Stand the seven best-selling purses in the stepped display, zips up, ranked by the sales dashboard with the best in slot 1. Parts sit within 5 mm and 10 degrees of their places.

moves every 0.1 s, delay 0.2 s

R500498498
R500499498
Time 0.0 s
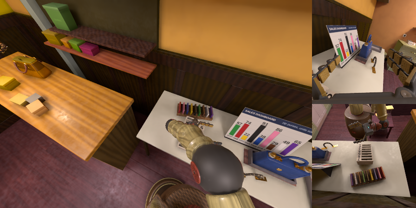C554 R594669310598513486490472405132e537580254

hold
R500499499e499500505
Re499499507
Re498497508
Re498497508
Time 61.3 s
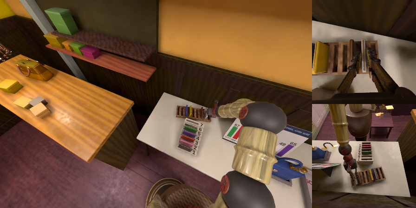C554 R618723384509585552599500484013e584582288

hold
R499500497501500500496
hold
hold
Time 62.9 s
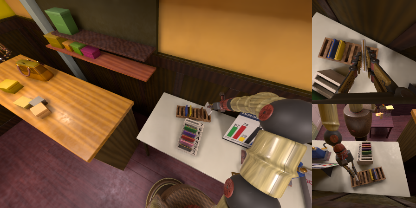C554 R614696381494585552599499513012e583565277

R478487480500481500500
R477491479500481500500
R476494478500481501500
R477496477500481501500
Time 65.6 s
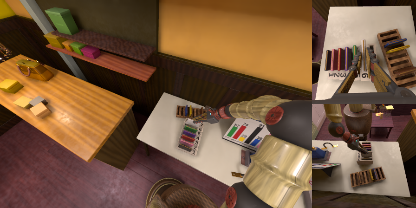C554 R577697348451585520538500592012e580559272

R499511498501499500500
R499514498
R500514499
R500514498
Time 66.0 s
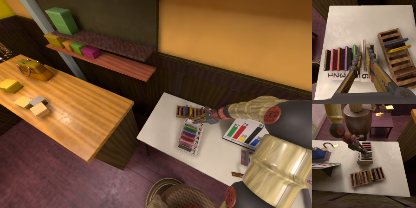C554 R577699348451585520538500593012e580560273

R500512498
R500510498
R500507498
R500503498
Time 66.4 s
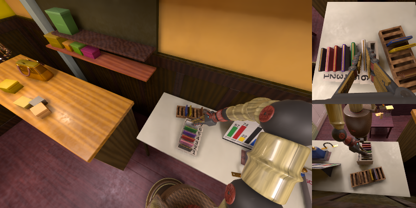C554 R577706348451585520537500593012e582564276

hold
hold
R500498499
hold
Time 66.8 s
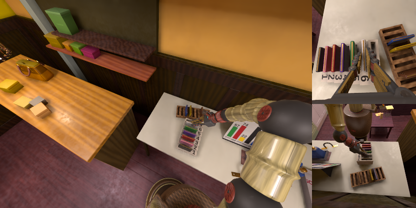C554 R577708348451585520538499593012e583565277

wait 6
R500499498500500500511
R499497498
R499487498
R500476499
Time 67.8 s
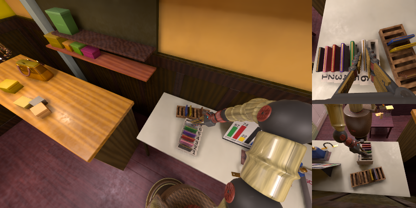C554 R577708348451585520538500593012e582565277

R500471505501505500500
R499474512501509500500
R499482518500514501500
R499491521500517501500
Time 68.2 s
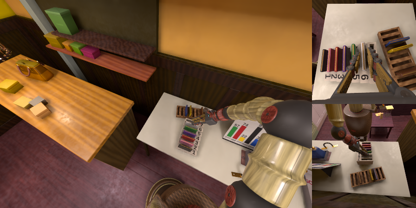C554 R576701349452585522540499591023e580561273

R498498521501518501500
R499500521501519500500
R499500520501519500500
R499500520501519500500
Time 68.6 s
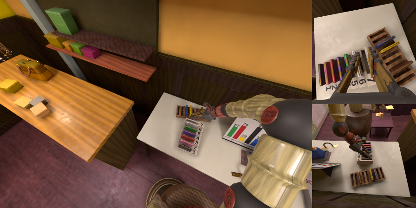C554 R576697358457584533561500580023e577558272

R499501520501519500500
R499502520501519500500
R499502520501519500500
R498502520501518500500
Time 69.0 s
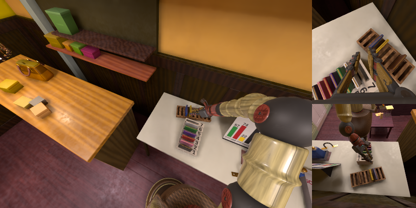C554 R575698368468584544581499559023e573559274

R499503520502519500500
R499504520502519500500
R499506518501519500500
R499507518501519500500
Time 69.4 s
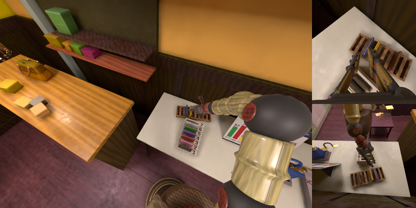C554 R575700377482583552594499534023e568560277

R499509518501519500500
R499510517501518500500
R500514514501517500500
R500517510501516500500
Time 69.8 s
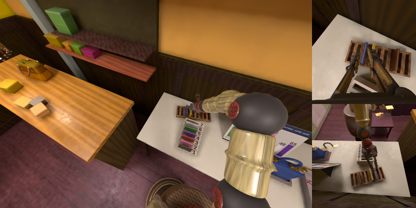C554 R575703386497583556600500506023e563564282

R499516503501510500500
R499510500501504500500
R501504498
hold
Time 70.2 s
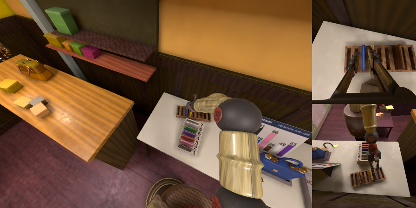C554 R575711391509582556599500484023e558574284

hold
hold
R498505500
R497512501
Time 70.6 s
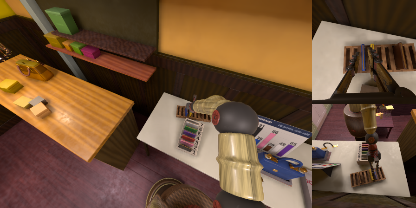C554 R575712391509582556599500483023e558576284

R498519500
R499520499501500499486
R500516497
R500508497
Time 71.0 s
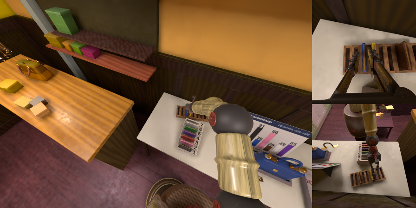C554 R574718393509582556599500484023e558581285

R500502498
hold
hold
hold
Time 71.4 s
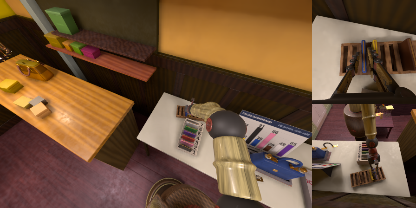C554 R574723392510582557599499484020e557588283

hold
hold
R500498498500500500496
R500496498
R500490498
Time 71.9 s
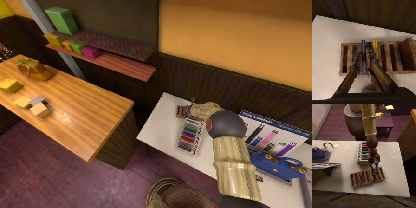C554 R574723392510582557599499484012e557588283

R500481498
R500468498
R500460498501498500500
R500462498501491500500
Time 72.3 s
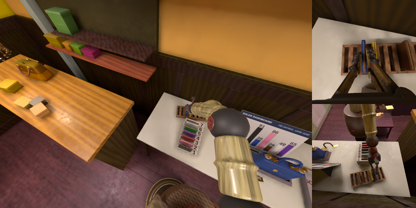C554 R574718392510582557599499484012e557584283

R500469497502485500500
R500474495503483500500
R500475493503482501500
R500475490503481501500
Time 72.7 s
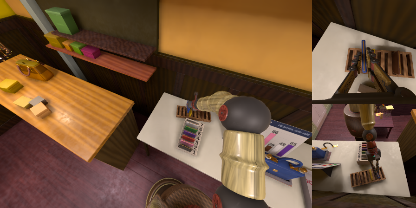C554 R574703392502580559600499499012e560569283

R501477488502481501500
R501478486502481501500
R502480484501481501500
R503483481501481500500
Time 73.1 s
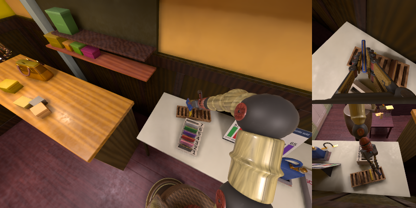C554 R574693389484578560597500526012e566562278

R504485479500481500500
R504488477500482500500
R504492475499482500500
R504495474499481500500
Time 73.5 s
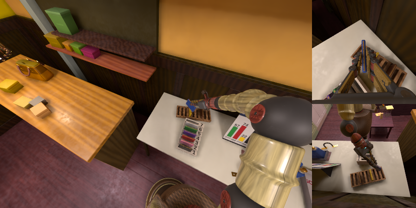C554 R575687381468578554585499552012e571558274

R505496475499481499500
R505497475499481499500
R505498475498481499500
R505501474498481498500
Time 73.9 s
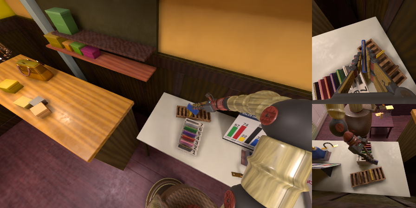C554 R577685370455579542568499573012e576558271

R504504475499482498500
R503511477499485498500
R504517480499488498500
R503516487
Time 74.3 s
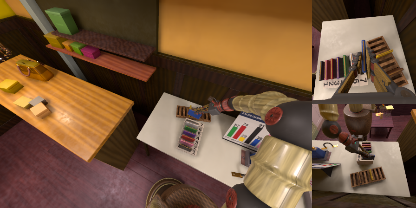C554 R579687360448581527546500589012e580559271

R501510494500498500500
R500504497
hold
hold
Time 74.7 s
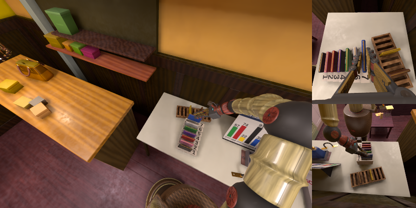C554 R580693356447582522538500592012e582562274

hold
R500504499
R500511499
R500514499500500500500
R500513499
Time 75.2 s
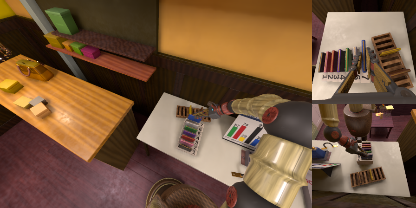C554 R580694356447582522538500592012e583563274

R499512498
R499512497
R500510498
R501507498
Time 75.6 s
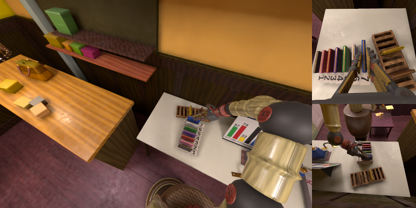C554 R580701356447582522538500592012e584567277

R501503498
hold
hold
R499499499500500500511
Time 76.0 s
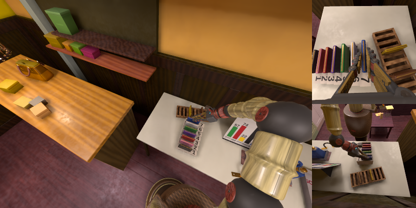C554 R580705356447582522538500592012e585569279

R499498499
R499491499
R500482498
R502467498
R504456496500500500540
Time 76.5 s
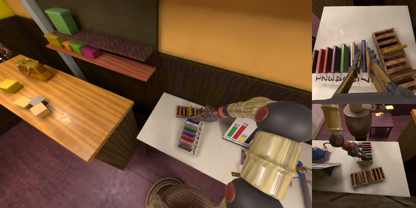C554 R580705356447582522538500592012e584569278

R509451494500500500540
R514453493500500500540
R517461492500500500534
R517470493
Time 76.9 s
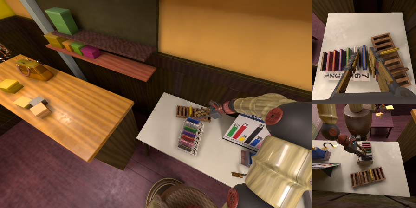C554 R582688355447582522539500592036e582560271

R512480494
R507488496
R502494497
hold
